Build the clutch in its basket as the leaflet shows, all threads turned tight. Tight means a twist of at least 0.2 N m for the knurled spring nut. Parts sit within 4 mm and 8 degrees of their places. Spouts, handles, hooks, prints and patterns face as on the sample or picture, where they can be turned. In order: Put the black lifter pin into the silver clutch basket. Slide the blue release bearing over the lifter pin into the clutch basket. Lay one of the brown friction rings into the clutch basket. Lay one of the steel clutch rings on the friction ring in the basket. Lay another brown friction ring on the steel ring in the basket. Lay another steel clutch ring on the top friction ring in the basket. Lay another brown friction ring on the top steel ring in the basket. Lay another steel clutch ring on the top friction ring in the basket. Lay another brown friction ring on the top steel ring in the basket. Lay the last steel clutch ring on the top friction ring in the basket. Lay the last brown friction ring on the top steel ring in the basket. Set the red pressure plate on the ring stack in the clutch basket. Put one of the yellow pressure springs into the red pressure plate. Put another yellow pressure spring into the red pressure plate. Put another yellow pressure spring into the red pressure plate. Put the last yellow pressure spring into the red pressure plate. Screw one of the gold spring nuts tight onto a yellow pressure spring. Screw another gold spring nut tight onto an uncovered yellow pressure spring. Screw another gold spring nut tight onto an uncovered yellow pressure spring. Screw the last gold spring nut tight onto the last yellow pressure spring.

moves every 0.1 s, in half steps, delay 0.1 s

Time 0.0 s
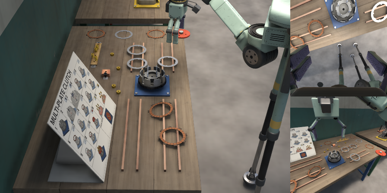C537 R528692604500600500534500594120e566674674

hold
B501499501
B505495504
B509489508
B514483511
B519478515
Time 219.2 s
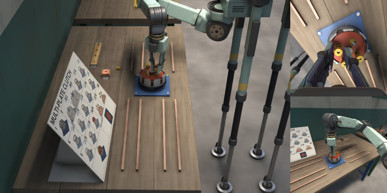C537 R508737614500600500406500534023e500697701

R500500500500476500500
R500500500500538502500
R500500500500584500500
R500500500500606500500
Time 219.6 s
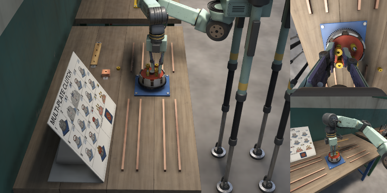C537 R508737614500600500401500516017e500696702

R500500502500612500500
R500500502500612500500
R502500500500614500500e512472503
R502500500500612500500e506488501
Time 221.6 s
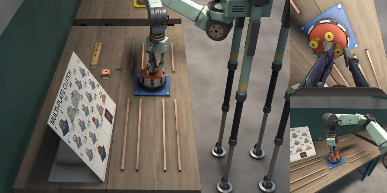C537 R509737614500600500592500460023e504686703

R500500500500388500500
R500502500500388500500e488530495
R500502502500390500500e496514498
R500500502500388500500e500502500
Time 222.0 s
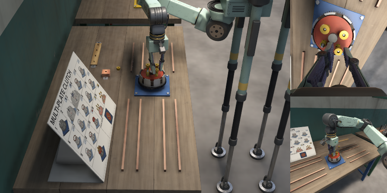C537 R509737614500600500593500536023e501694702

R498498500500390500500e500500500
R498500500500390500500e502494500
R500500500500390500500e500500498
R500500500500390500500e500498500
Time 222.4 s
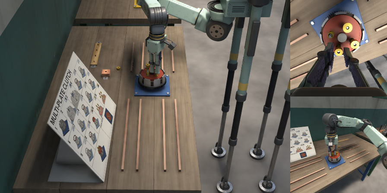C537 R508737614500600500538500593023e501694702

R498500500500388500500e498502498
R498500500500390500500e502494500
R500500500500388500500e500500498
R500500500500388502500e500500498
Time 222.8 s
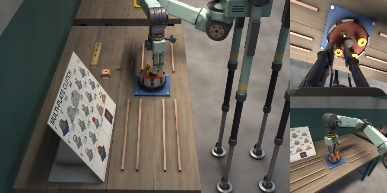C537 R508737614500600500460500592023e501694702

R500500500500388500500e498504498
R500500500500388500500
R500500498500396500485
R500502498500430500500
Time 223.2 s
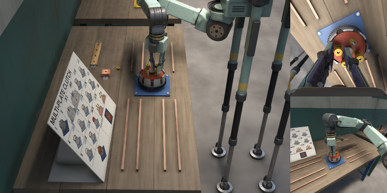C537 R508737614500600500406500535023e500696702

R500500500500470500500
hold
hold
R500500500500544500500e507478507
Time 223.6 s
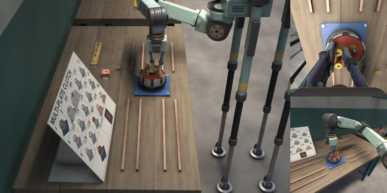C537 R508737614500600500400500503017e499700700

R500500500500590500500
R500500502500612500500
R500500502500610500500
R502500500500610500500
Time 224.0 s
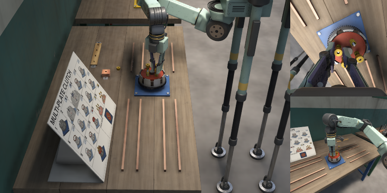C537 R508737614500600500415500552017e501694702

R502500500500610500500
R502500500500610500500e510478503
R502500500500612500500e506488501
R502500500500612500500e500498498
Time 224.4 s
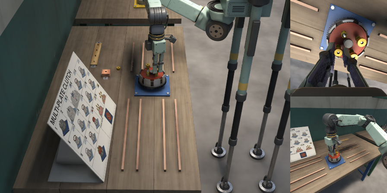C537 R508737614500600500478500598016e504686704

R502500498500610500500e496506498
R502500498500612500500e498502498
R502500498500610500500e500498498
R502500498500612500500e502496500
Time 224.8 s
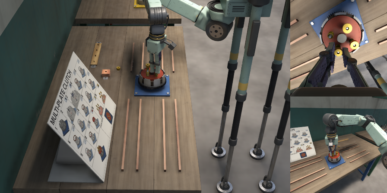C537 R508737614500600500563500577016e504686704

R500500498500612500500e496506498
R500498496500610500500e498502500
R500498496498612500500e496506498
R500498496498612500500e500500500
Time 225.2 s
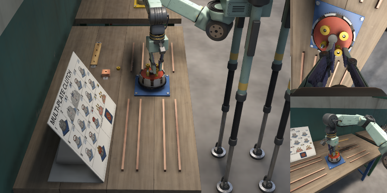C537 R509737614500600500600500508016e504686704

R500498496498604500510e498504498
R498498498498568500506
R498500498500520500500
R500500500500462500500
